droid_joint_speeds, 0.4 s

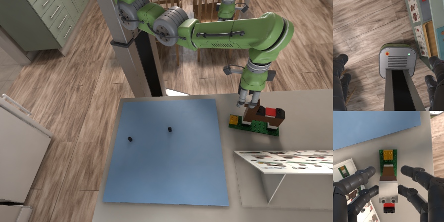R joints 13 4 69 36 127 139 15, 554 -304 1029, 0 0 -100, -15 99 0, 40, tips 18 -28 146, 18 28 146, -18 21 146, -18 -23 146. L joints -15 -47 80 77 124 143 -131, 370 118 987, 0 0 -100, 0 -100 0, 126, tips 18 74 147, 18 -74 147, -18 -74 147, -18 74 147. Torso joints 815. Base. Camera 526 -744 1565, -33 46 -83, 90 42 -13

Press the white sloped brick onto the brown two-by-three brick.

[-0.01, -0.01, 0.01, 0.00, -0.01, 0.01, 0.00, 0.68, 0.000, 0.000, 0.000, 0.000, 0.000, 0.000, 0.000, 0.017, -0.001, 0.000, -0.009, 0.000, 0.00, -0.01, 0.00, 0.01, 0.00, 0.00, 0.00, 0.00, 0.000, 0.000, 0.000, 0.000, 0.000, 0.000, 0.000, 0.000, 0.000, 0.000, 0.000, 0.000, 0.000, 0.000, 0.000, 0.000]
